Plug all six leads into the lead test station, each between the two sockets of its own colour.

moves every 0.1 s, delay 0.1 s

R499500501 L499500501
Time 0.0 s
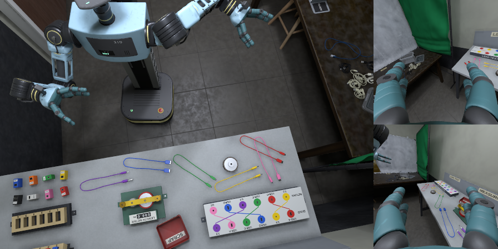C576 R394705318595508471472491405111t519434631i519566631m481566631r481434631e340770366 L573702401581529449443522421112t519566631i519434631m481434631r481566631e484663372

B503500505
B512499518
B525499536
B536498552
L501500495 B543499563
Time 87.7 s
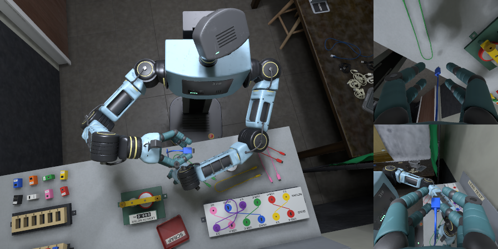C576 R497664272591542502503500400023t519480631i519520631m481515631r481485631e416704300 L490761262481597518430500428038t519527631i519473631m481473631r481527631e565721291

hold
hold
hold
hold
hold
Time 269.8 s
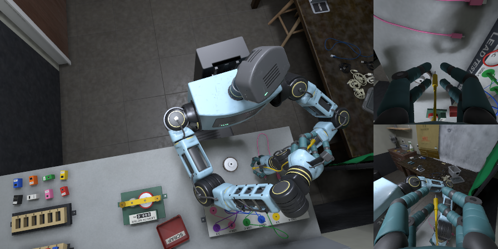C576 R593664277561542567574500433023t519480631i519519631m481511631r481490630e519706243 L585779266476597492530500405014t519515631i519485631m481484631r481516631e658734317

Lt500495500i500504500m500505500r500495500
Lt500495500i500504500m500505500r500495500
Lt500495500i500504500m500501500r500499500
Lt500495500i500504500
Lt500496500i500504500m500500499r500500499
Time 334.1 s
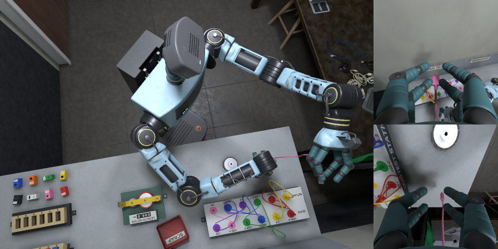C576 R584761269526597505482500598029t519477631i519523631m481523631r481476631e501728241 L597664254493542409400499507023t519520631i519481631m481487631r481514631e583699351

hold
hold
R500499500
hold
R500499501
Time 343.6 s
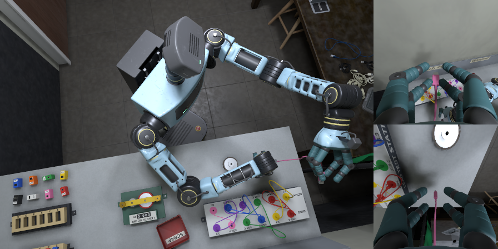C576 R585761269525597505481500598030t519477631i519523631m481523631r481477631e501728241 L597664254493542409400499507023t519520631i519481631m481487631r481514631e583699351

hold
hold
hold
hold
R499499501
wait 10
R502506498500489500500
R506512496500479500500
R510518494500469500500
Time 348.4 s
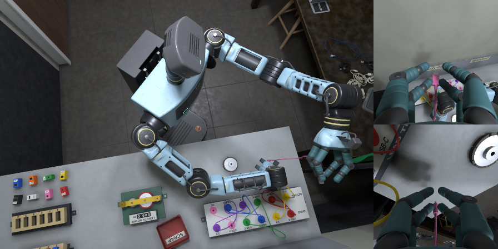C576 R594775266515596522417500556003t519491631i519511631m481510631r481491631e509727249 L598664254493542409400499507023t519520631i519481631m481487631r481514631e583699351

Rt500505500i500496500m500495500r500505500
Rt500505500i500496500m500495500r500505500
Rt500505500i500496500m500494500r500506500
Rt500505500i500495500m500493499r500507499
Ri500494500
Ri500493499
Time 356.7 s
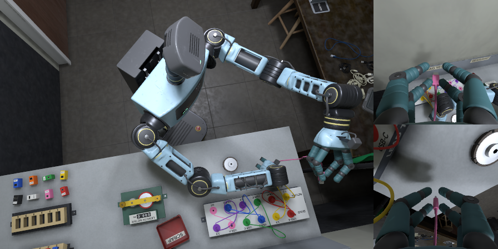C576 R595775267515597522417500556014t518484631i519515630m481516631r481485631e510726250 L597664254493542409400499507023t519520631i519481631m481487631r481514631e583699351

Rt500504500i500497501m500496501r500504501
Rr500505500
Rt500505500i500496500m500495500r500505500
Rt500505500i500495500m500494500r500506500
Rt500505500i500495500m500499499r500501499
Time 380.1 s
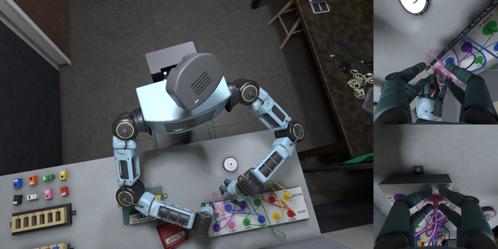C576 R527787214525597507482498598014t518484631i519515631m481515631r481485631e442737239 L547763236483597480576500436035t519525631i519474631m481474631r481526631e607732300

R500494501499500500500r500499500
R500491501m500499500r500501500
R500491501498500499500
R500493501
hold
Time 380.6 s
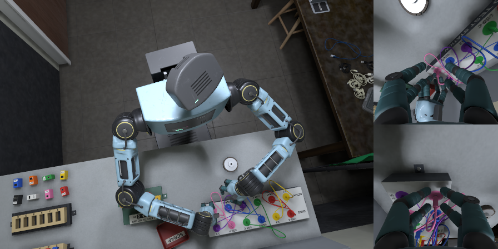C576 R527784214525597506482499598015t518484631i519516631m481516631r481483631e442736238 L547763236483597480576500436035t519525631i519474631m481474631r481526631e607732300

hold
hold
hold
R501499500
R502499500
hold
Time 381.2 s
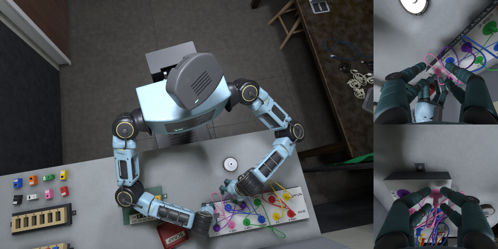C576 R528784214526597505482499598015t518484631i519516631m481516631r481484631e442736238 L547763236483597480576500436035t519525631i519474631m481474631r481526631e607732300

hold
hold
hold
Rt500496500i500504500m500490499r500510499
hold
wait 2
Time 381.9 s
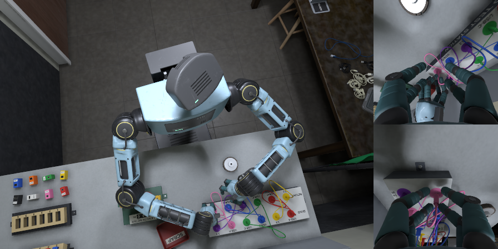C576 R528784214526597505482499598022t518481631i519519631m481510631r481490631e443736238 L547763236483597480576500436035t519525631i519474631m481474631r481526631e607732300

Rm500493498r500507498
Rm500491497r500509497
Rm500489495r500512496
Rm500487494r500513495
Rm500485492r500515493
Rm500483491r500516492
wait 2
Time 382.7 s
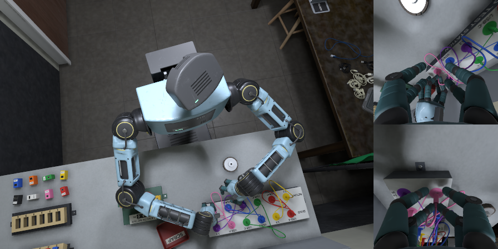C576 R528783214526597505482499598023t518480631i519520631m481508631r481492631e443736238 L547763236483597480576500436035t519525631i519474631m481474631r481526631e607732300

R498501501
R497501502
R497503502
R498505502m500498499r500502499
R499507501m500496499r500503498
R499509501m500495498r500505497
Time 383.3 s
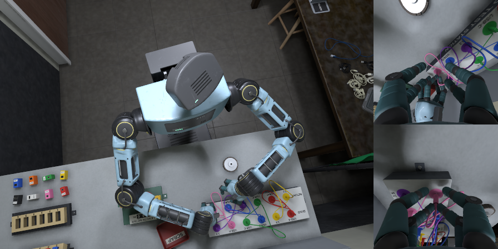C576 R528784214526596505482500598023t518480631i519520631m481508631r481491631e442736238 L547763237483597480576500436035t519525631i519474631m481474631r481526631e607732300

R499511501m500493498r500508496
R499511501m500491497r500510496
R499511500m500490497r500512496
hold
hold
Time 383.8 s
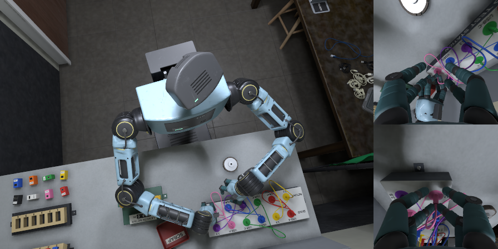C576 R528785214527596505482500598023t518480631i519520631m481508631r481492630e442737239 L547763237483597480576500436035t519525631i519474631m481474631r481526631e607732300

Rm500497499r500503500
Rm500495499r500504500
Rm500493498r500506499
R499506501t500497500i500503500m500509500r500491501 L500499501t500503500i500497500m500497500r500503500
R499502501t500491500i500509500m500525500r500475500 L505493507500504501500
R499498501t500492500i500508500m500528499r500471499 L512484515500509503500m500498500
R499493501m500521500r500478499 L519474526499516504500
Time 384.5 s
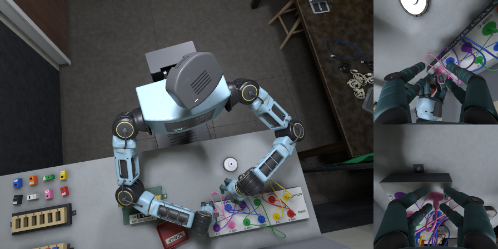C576 R528786214526596505482499598036t518473631i519526631m481526631r481475631e442737239 L548761238482596481574501433040t519528631i519472631m481472631r481528631e608731302

R497490502m500504500r500495500 L524466535498521505500
R495486502m500496501r500503501 L525464540497524505500
R493478500r500506501 L523465540496525504500
R486467498 L519470535496522502500
R479457497 L514476529497518501500
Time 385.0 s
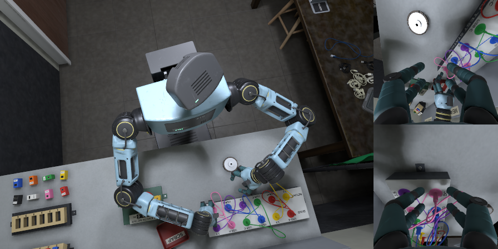C576 R526780214526597505482500598040t518472631i519528631m481529631r481471631e440735238 L558748252471594484552501414041t519528631i519472631m481472631r481528631e617724317

R470447497501501499500 L508485520498512500500
R463441500502501498500e469479495
R454443508503501496500e458480499 L500497505
R447449518503500495500
R441458529503500494500
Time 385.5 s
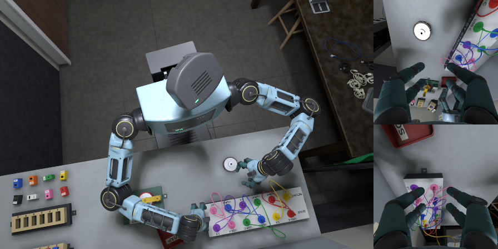C576 R512759215529595506484499599040t518472631i519528631m481529631r481472631e426728237 L560745256469594485542499409041t519528631i519472631m481472631r481528631e619721321

R439466536502500494500
R440473538
R444477537500500498500
R453481532500499500500
R464485526499498501500
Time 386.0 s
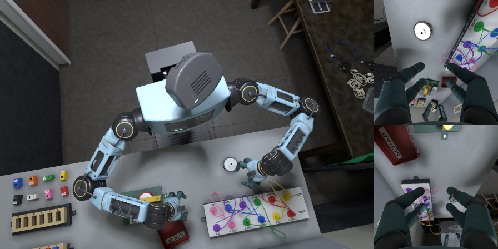C576 R489747228535593506484500599040t518472631i519528631m481529631r481472631e402723247 L559744257469594485542500409041t519528631i519472631m481472631r481528631e619722321

R477490517
hold
R495498504
hold
hold
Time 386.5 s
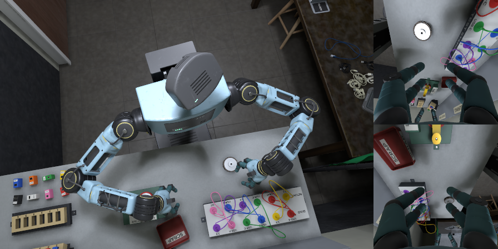C576 R484745232534594506483500598040t518472631i519528631m481529631r481472631e397720250 L560744256469594485542500409041t519528631i519472631m481472631r481528631e619722321

hold
hold
hold
hold
hold
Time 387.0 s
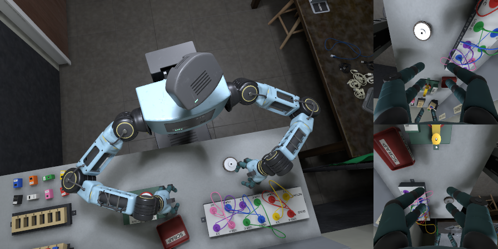C576 R484745232534594506483500598040t518472631i519528631m481529631r481472631e397720250 L559744256469594485542499409041t519528631i519472631m481472631r481528631e619722321

hold
hold
hold
hold
hold
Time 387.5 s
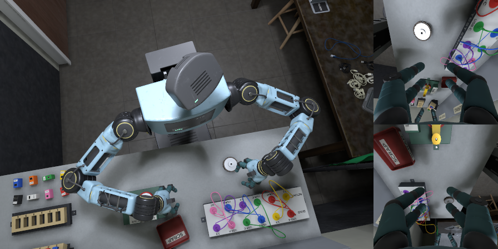C576 R484745232534594506483500598040t518472631i519528631m481529631r481472631e397720250 L559744256469594485542500409041t519528631i519472631m481472631r481528631e619722321

done
